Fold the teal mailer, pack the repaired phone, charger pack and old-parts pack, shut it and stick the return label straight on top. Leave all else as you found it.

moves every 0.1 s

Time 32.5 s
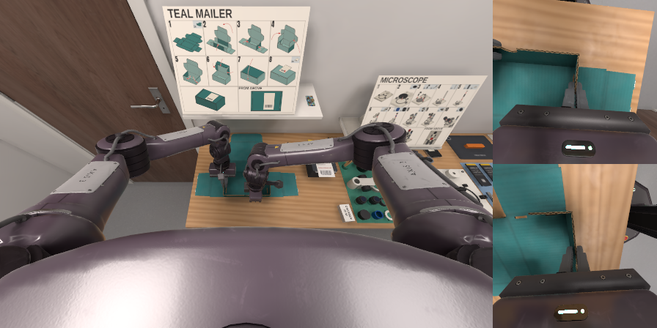C561 R507682313500600500499500400008e573578306 L473685326500595469400500501002e426584304 E500560

L501474509505500500533e491476509
L500473533517500500500e485474507
L499482554529500500500e483482502
L499494563533500500500e488491499
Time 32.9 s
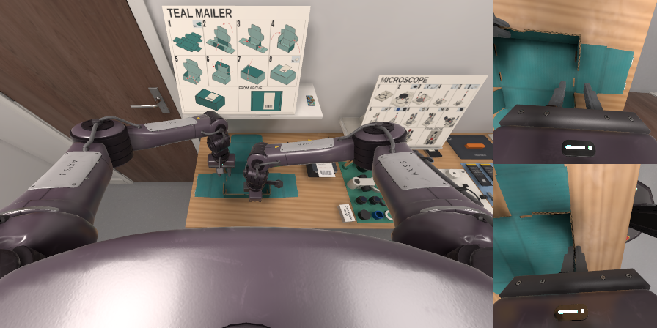C561 R507681313500600501499501400003e573578306 L473675340500600493400500501035e419574306 E500560

L500505561530500500500e497499499
L500518543519500500500
L500527522508500500465
L501520508
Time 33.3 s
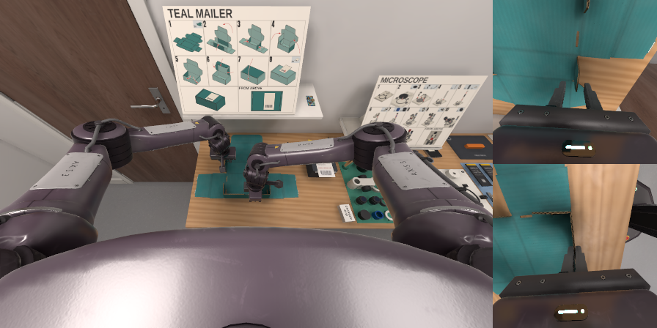C561 R507681313500600501499501400003e573578306 L473682359500597522400500501035e421577305 E500560

hold
hold
hold
hold
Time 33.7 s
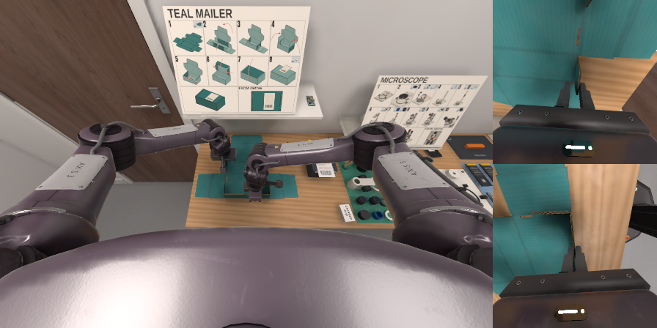C561 R507681313500600501499501400003e573578306 L473684360500597523400500501010e421578305 E500560

hold
hold
hold
hold
L501498497505500500500
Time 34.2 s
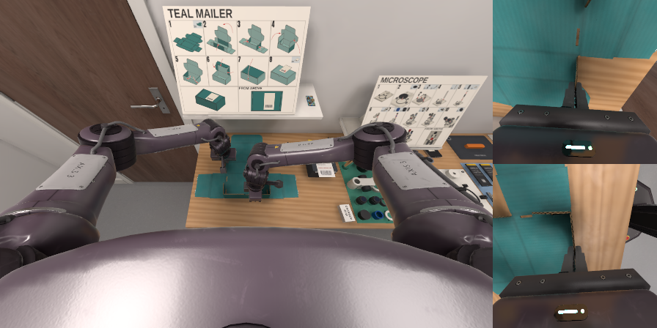C561 R507681313500600501499501400003e573578306 L473684360500597524400499501002e421578305 E500560

L501495494510500500500
L501494492512500499500
L501493491513500499500
L501493490514500499500
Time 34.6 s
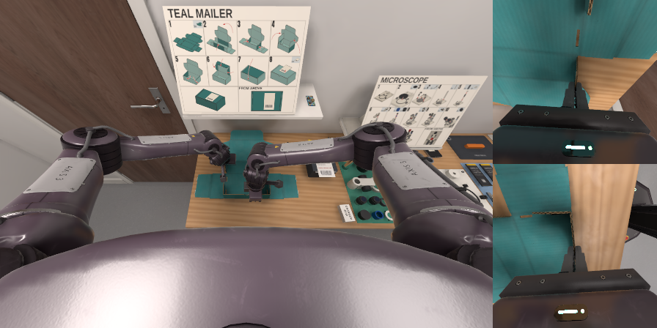C561 R507681313500600501499501400003e573578306 L473681357499591542400499501002e414578302 E500560

L502493489515500499500e487497495
L502494488515500499500
L502495487514501499500
L502497486512501499500
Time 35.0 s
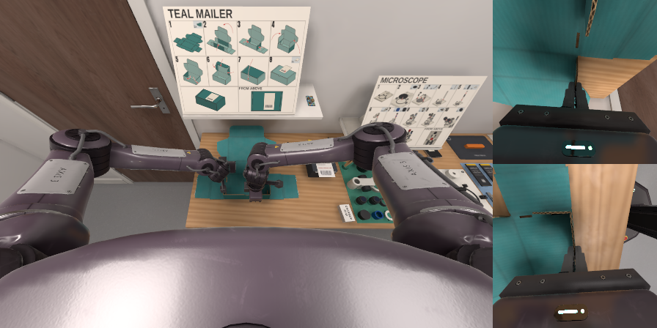C561 R508682313500600500500500400002e573578306 L473679353500579562400499500002e409577300 E500560

L502498485511501499500
L502500482510501499500
L503502480509501499500e512496508
L504505478508502500500
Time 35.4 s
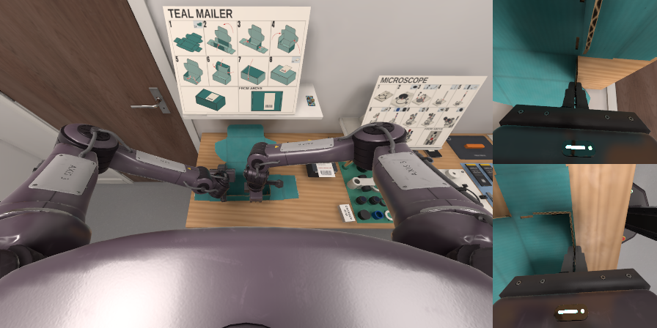C561 R508681312500600498501498400002e573578306 L473679348499566575400500498002e412576302 E500560

L505507475505502500500
L505511473503503500500
L504516472501503499500
L504520473e507514497
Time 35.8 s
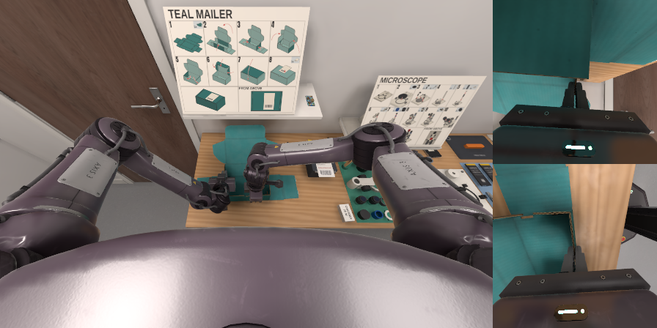C560 R508682313500600499501499400003e573578307 L472680341498555583400500498003e422576307 E500560

L504523477e495519491
L504522484e491517490
L503519490493503500500e491511492
L503515495493503500500
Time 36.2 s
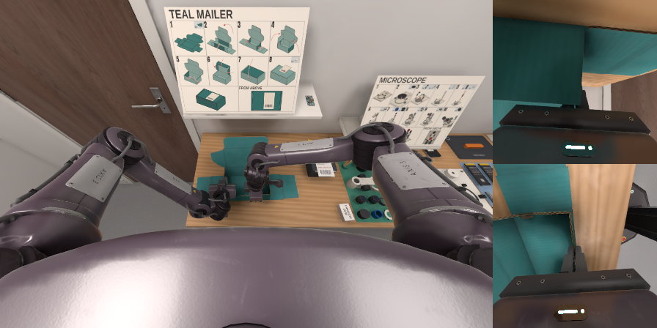C560 R508682314500600499501499400003e573578308 L473684336498558582400499498003e423581306 E500560

hold
hold
hold
R500500500500500500500
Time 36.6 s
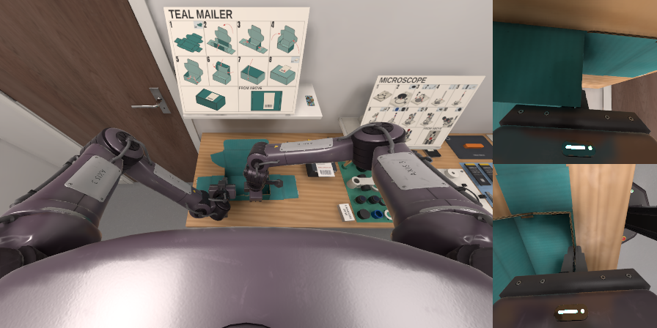C560 R508682314500600499501499400002e573578307 L473684336498558581400499498002e422581305 E500560

hold
hold
hold
R500500500500500500500
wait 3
R500500500500500500536
hold
hold
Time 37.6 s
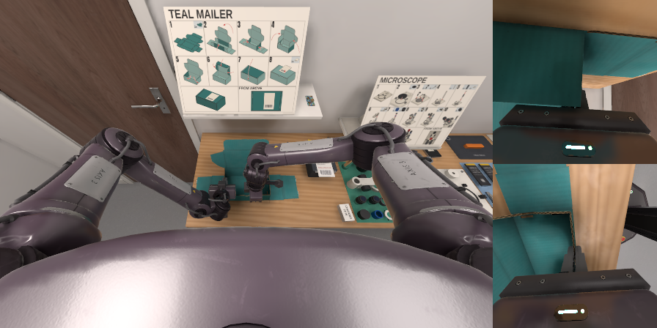C560 R508682313500600498501498400002e573578307 L473684336498559581400499498002e422581305 E500560

hold
hold
R501500500
hold
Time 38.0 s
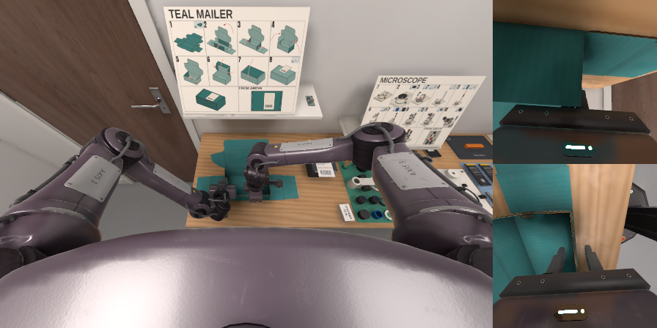C560 R507682313500600498501498400038e573578307 L473684336498559581400499498002e422581305 E500560

hold
hold
R501491501501503500500
R502478503502506500500
R507474504501516500503
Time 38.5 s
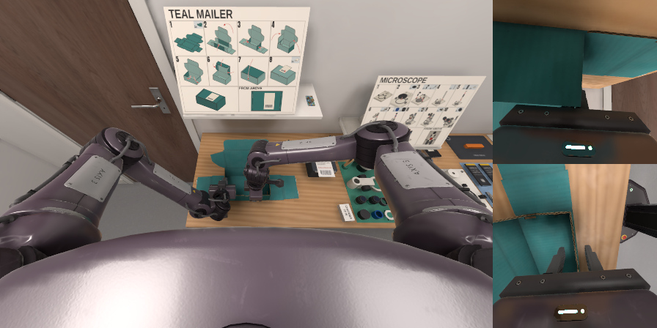C560 R508679313500600499498499400038e574576307 L473684336498559581400499498002e422581305 E500560

R516479502500531500505
R521486501500540500500
R521491501500541500507e522500491
R521494502500541500500e520500491
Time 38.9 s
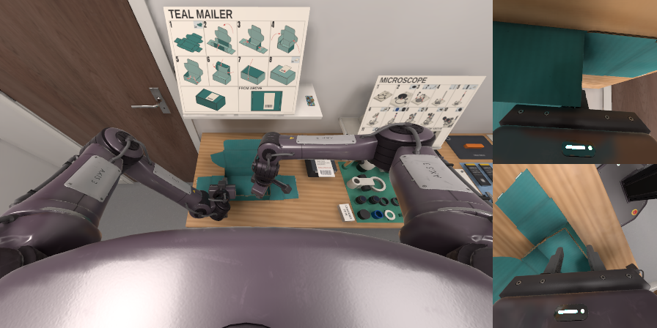C560 R516670314500600500445500416045e584576304 L473685336498559581400499498002e422581305 E500560

R521495502500542500503e518493494
R522496502499542500500e518491494
R523495503500541500500e520496490
R528499506500538501500e525499485
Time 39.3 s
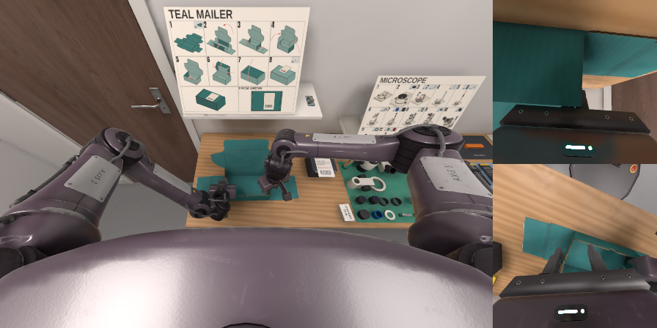C560 R525668315500600501406500466048e593573300 L473685336498559581400499498002e422581305 E500560

R537505512499534502500
R543511520499524503500
R547517525500510503500
R546524526500501503500
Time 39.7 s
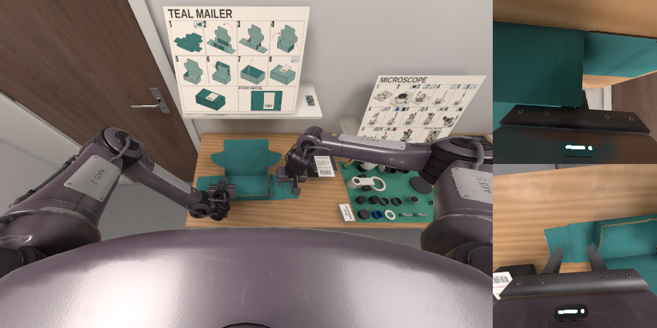C560 R543672323496600500400496501048e605573291 L473684336498559581400499498002e421581305 E500560

R541530523500499503500
R531534515e502507494
R519535506501500501500e496509499
R507530501
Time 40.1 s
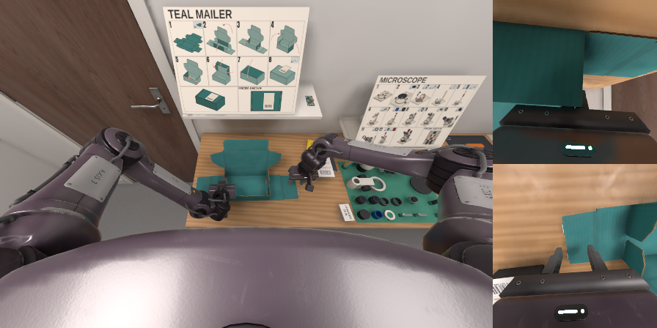C560 R557687330493600500400493501048e606576288 L473685336498559581400499498002e421581305 E500560

R500522500
R497514500
R499510499
R500506500
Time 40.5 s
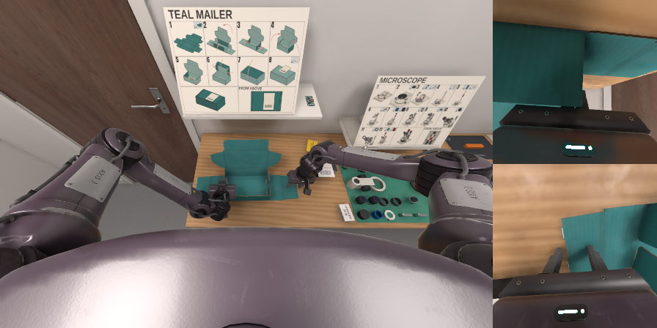C560 R558694330493600500400493501048e604579288 L473685336498559581400499498002e422581305 E500560

hold
hold
R494501498500499500500
R489501496
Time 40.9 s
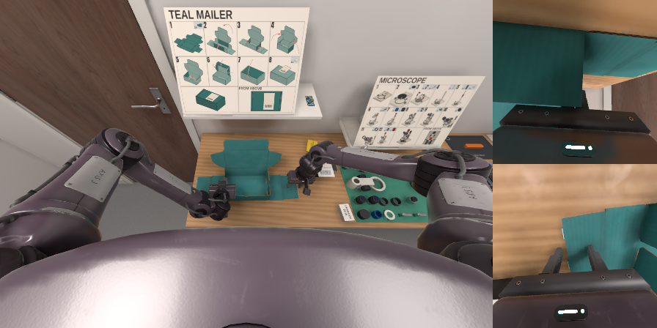C560 R558695330494600500400494500049e604580289 L473685336498559581400499498002e422581305 E500560

R489500497500499501500
R492500498
R494499499
R494498499
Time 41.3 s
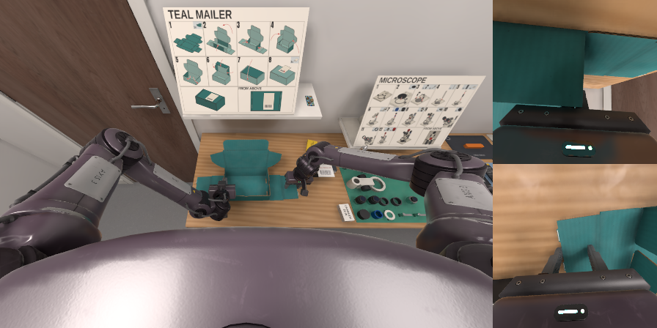C560 R555695329494600500400494499049e602580289 L472685336498559581400499498002e421581305 E500560

R494495500
R494491500
R492487501
R489484501
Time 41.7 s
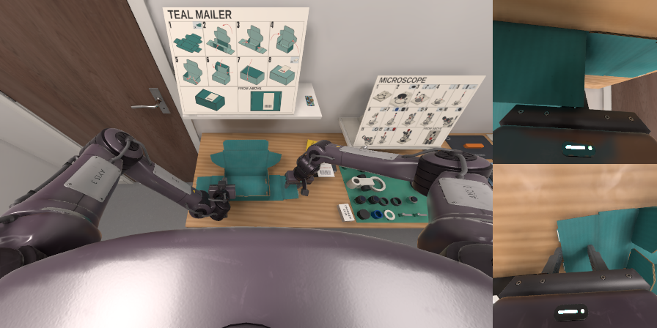C560 R555692329494600500400494500050e603579289 L472685336498559581400499498002e421581305 E500560

R486481501
R483479501
R479480501e498493506
R475481501e495494508
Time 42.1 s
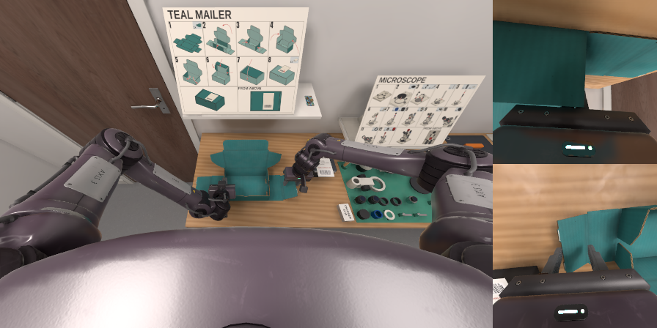C560 R550683329495600500400495500050e604576290 L472685336498559581400499498002e421581305 E500560

R473485501e493498508
R478490500
R502497500500500502500
R526506500500500503500
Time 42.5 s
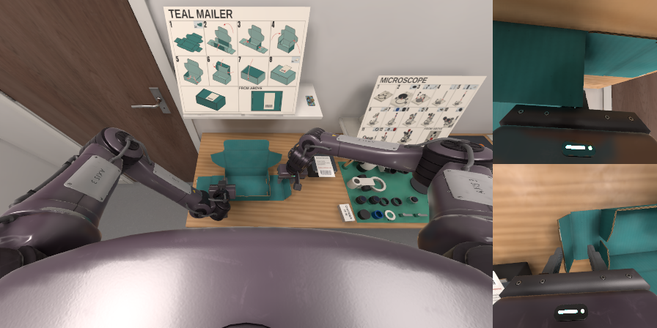C560 R545679329493600500400493499049e604575291 L473684336499559581400499499002e422581305 E500560

R535517500500500505500
R529525500500500507500
R517528500500500506500
R505525500500500504500
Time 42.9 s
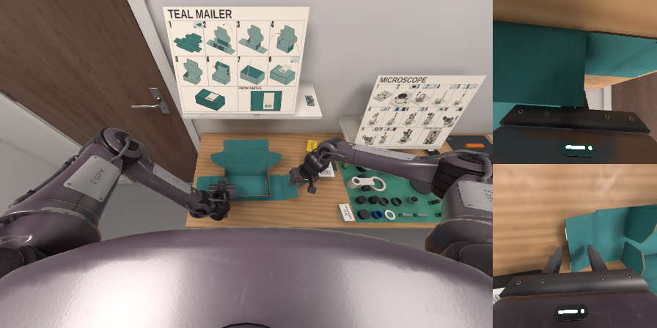C560 R557688329485599500401485499048e608577285 L472684336498559581400499498002e421581305 E500560

R495514500
R490502500500500501497e495501505
R489491500500500499500e497496506
R491484500500500496488e498494506
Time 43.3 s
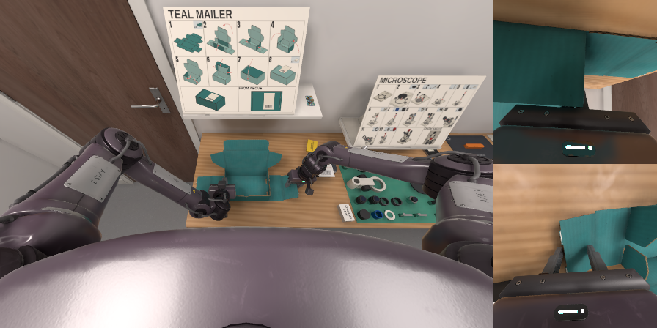C560 R555691329483599500401483499048e607578286 L473685336498559581400499498002e421581305 E500560

R491484500500500495500
R489486500500500495476
R485488500500500494500
R483491500500499493488
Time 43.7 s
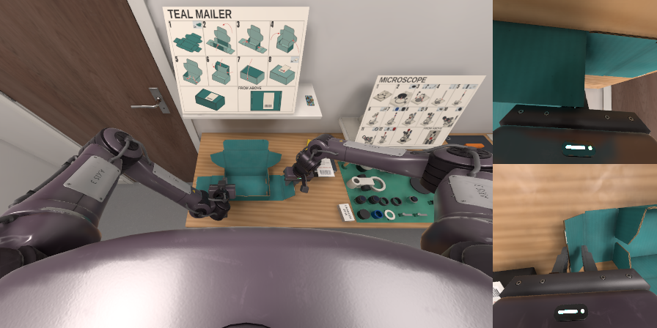C560 R550684329492600500400492500025e604576289 L472684336498559581400499498002e421581305 E500560

R485495500500499493500
R488497500500500495500
R493499500
R497500500500500499500
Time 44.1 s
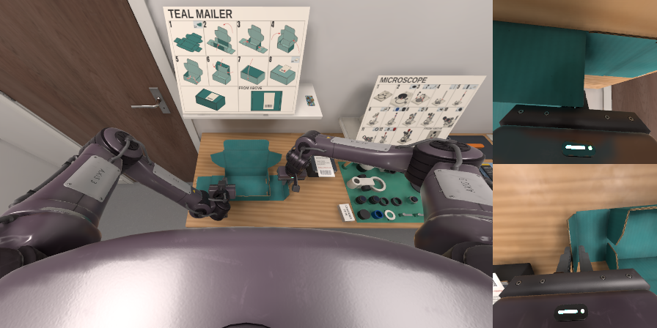C560 R545682329500600501400500499014e600577293 L473684336498559581400499498002e421581305 E500560

hold
R499500499500500500486
hold
hold
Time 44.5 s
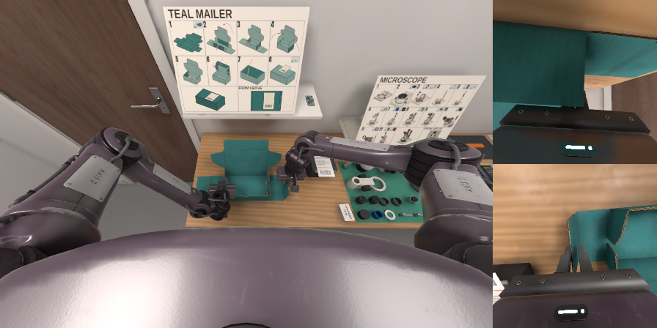C560 R545682329500600501400500499014e599577294 L473684336498559581400499498002e421581305 E500560

hold
hold
R501501500
hold
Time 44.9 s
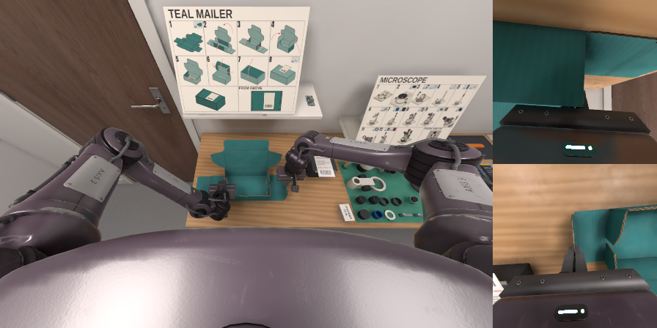C560 R545682329500600501400500499002e600577293 L473684336498559581400499498002e421581305 E500560

hold
hold
R499493500
R496484500
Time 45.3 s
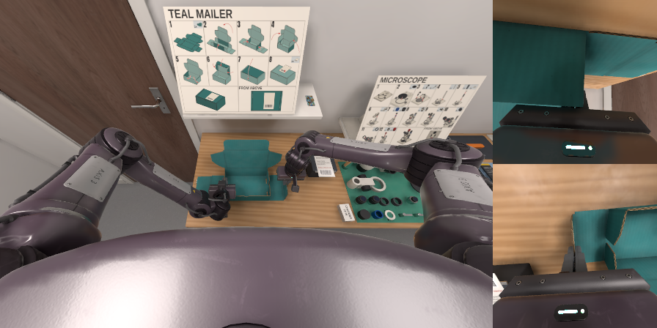C560 R545681329500600501400500499002e600577293 L473684336498559581400499498002e421581305 E500560

R490476500
R483471500
R474472500e490490512
R469477500
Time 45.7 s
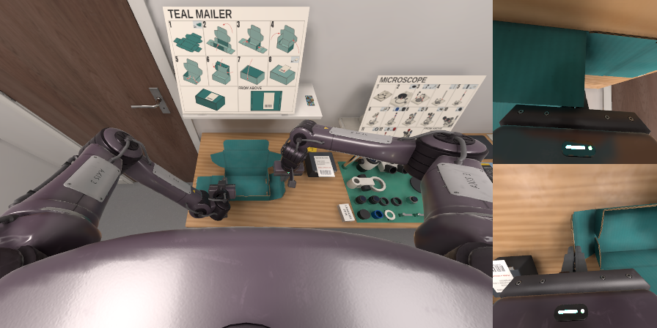C560 R538670329501600501400501500002e597573297 L473684336498559581400499498002e421581305 E500560

R466485500
R468493500500499502540
R476498500500499503540
R485502500500500502540
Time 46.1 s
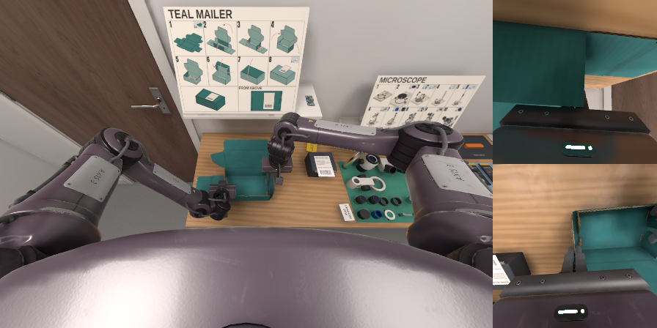C560 R527664329502600501400502499002e590573302 L473684336498559581400499498002e421581305 E500560

R492501500500500502540
R498500500500499503540
R508496500502500505540
R519492501505500509529
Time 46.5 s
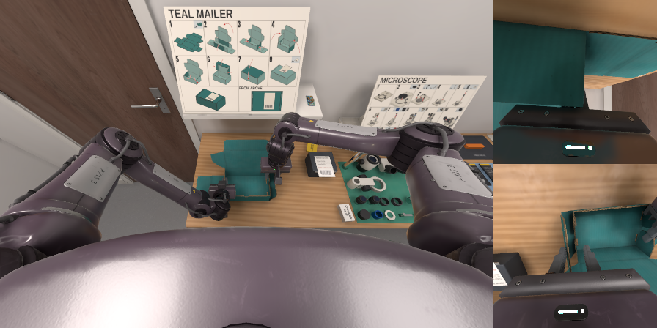C560 R527664329498600502400498500040e593573300 L473684335499559581400499499002e422581305 E500560

R530492502507501513500
R538494504509501515500
R543501504510502515500e550487446
R546509505510503514500
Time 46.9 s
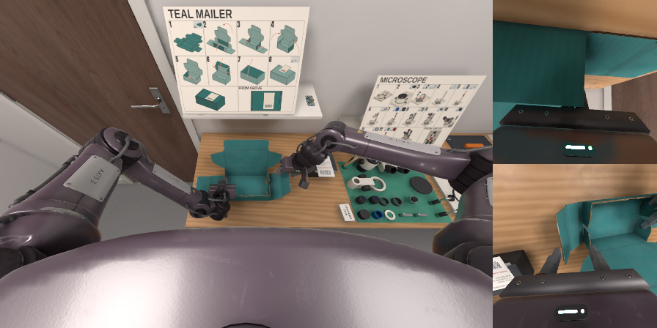C560 R542662330478596515403477500055e615568281 L473684336498559581400499498002e421581305 E500560

R544517505511503514500
R539523506511503513500
R524527505509503509500
R508527504507503506500
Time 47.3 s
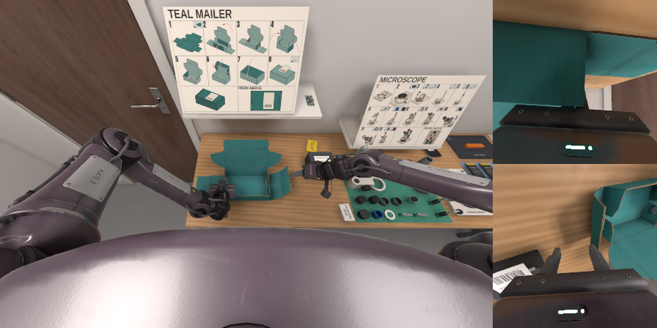C560 R558671333462587530408460499055e623567264 L472684336498559581400499498002e420581305 E500560

R500518502504502503500
hold
hold
hold
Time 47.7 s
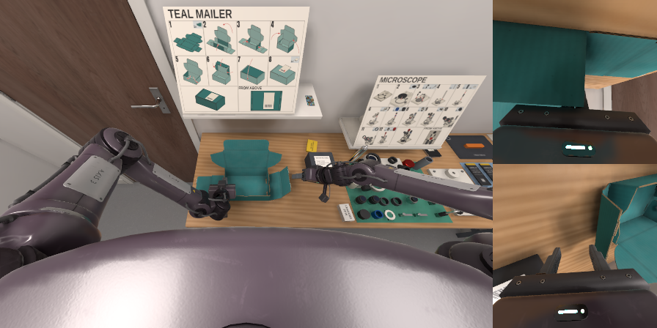C560 R559676333460585534409458499055e623569264 L473684336498559581400499498002e421581305 E500560

hold
R499500501
R498500502
hold
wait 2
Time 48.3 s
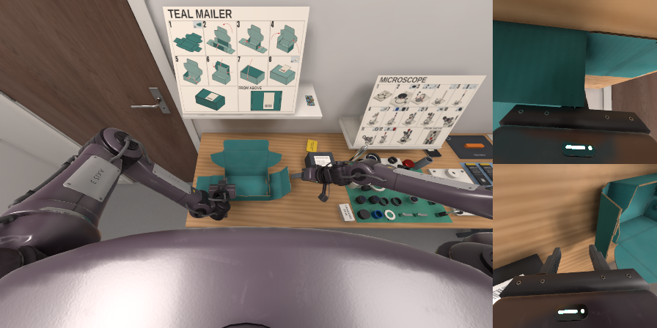C560 R559676334460585534409458499055e623569264 L473684336498559581400499498002e421581305 E500560

R484502501504502503500
R468503503509505506500
R459499503511506507500e493515505
R454494504512506507500e491516508
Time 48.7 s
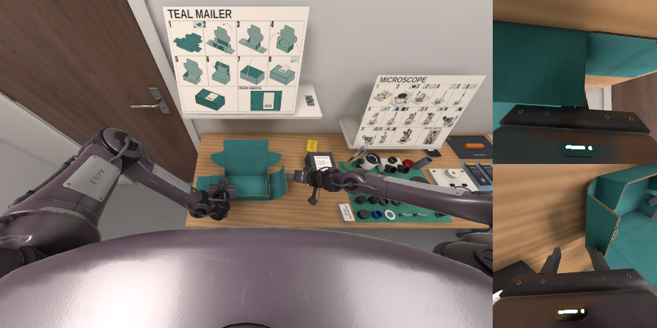C560 R550676335457579543412453500055e621573265 L472684336498559581400499498002e421581305 E500560

R452498504510506505500
R451503503508505503497
R454506502505503499500
R461508500501501495495
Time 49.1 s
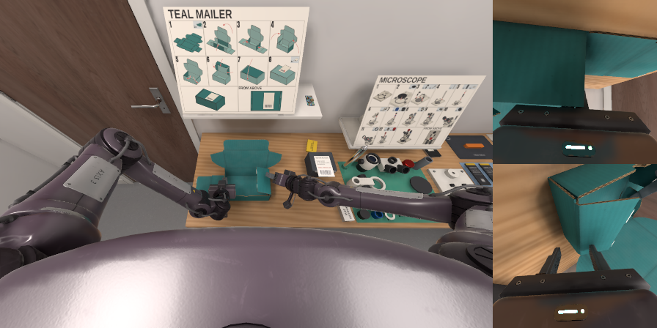C560 R527676336457570558415448500055e614584270 L473684336498559581400499498002e421581305 E500560

R475507499500499489500
R490507499500499484497e485507517
R498506500500500482500
R498506500500500482495
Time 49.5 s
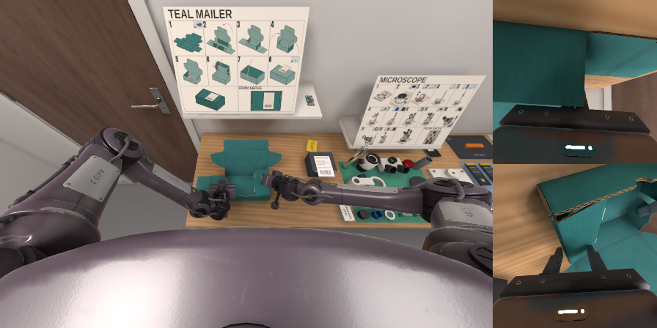C560 R521679336473577558406467500047e607589277 L473684336498559581400499498002e421581305 E500560

R500508500499499483500
R500509500499499484490
R502510500500500485500
R501512500500499487490
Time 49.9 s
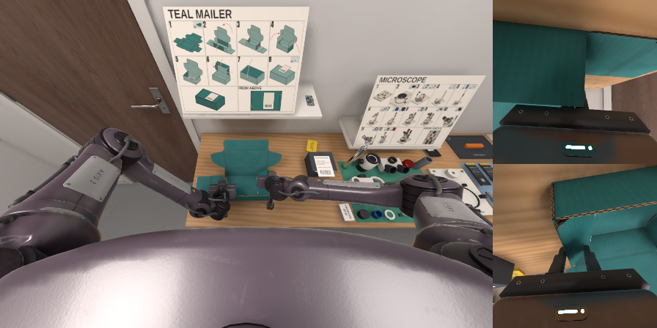C560 R522681336494581558400492500033e600593282 L473684336498559581400499498002e421581305 E500560

R504512500499499491490
R503512500499499498490
R505515500499499500486e498498503
R505517501
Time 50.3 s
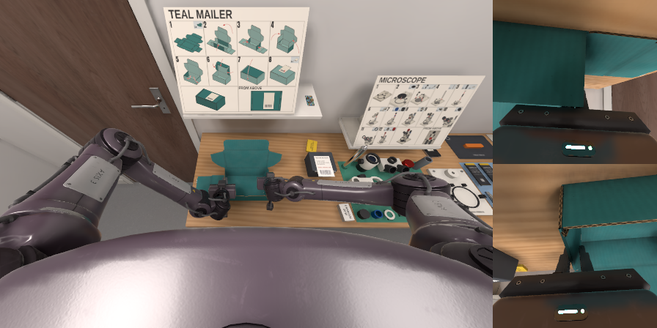C560 R524684337500581558400501500016e598594284 L473685336498559581400499498002e421581305 E500560

R502519501499499501500
R502519501
R501515500
R501513500499499500488
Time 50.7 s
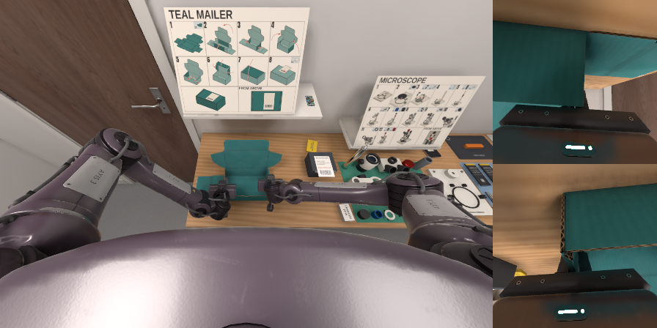C560 R525690337500581559400500500012e596595284 L473685336498559580400499499002e421581305 E500560

R501510499
R500510499
R500513499
R500515499
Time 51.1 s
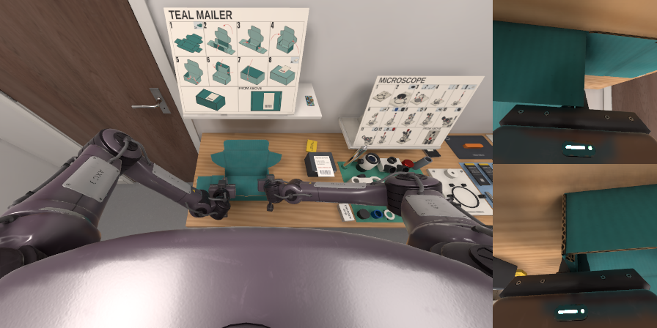C560 R525690338500581559400500500008e596595284 L473685337498560580400499498002e421582305 E500560

R500518499
R500521499499499501510
R500521499499499500503
hold
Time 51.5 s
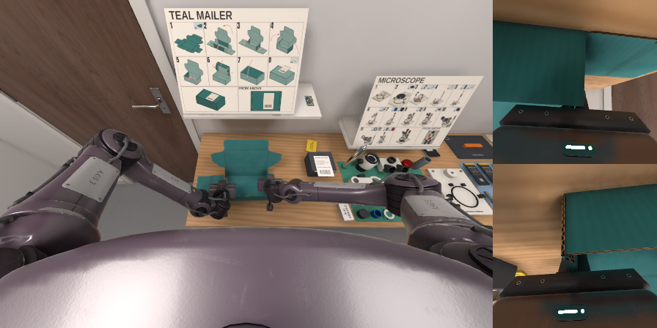C560 R525691338500581558400500500015e596596285 L473685337498560580400499498002e420582306 E500560

R501519500
R502517501
hold
hold
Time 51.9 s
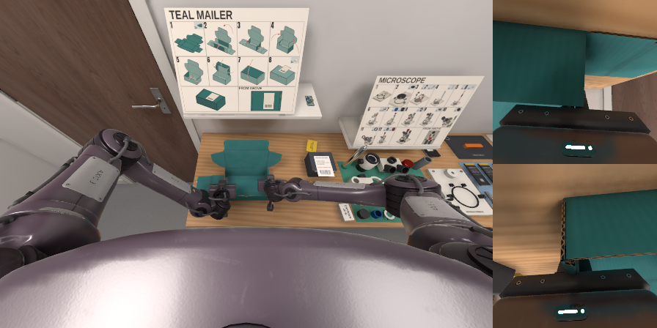C560 R525692338499583556400500499012e596596284 L473685337498560580400499498002e421582306 E500560

hold
R502517501503500500497
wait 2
R501510501503500500496
R501504501
